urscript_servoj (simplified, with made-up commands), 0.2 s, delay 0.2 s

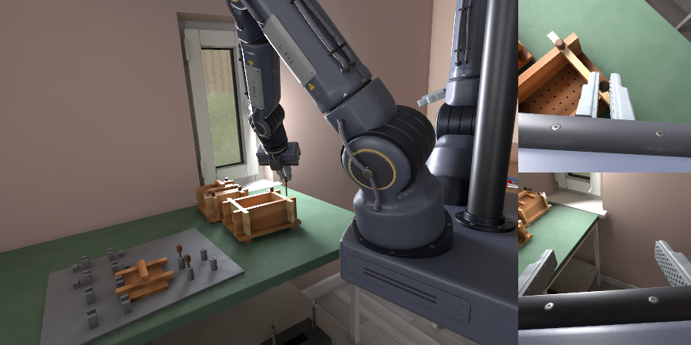R joints 89 -17 -8 128 62 91 40, 233 -409 344, 91 21 -36, 25 -96 8, 110. L joints 4 27 15 123 15 13 110, 434 55 163, 30 -52 -80, -87 -49 -1, 11. Torso joints 500. Base. Camera -144 626 376, 75 -61 -24, -64 -76 -8
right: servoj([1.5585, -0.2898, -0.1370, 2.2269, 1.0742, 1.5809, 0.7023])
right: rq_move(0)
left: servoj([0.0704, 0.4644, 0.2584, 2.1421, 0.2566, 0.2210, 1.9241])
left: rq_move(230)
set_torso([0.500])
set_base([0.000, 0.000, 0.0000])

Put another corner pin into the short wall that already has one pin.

left: servoj([0.0894, 0.4883, 0.2700, 2.1502, 0.2598, 0.1926, 1.9051])
left: rq_move(255)
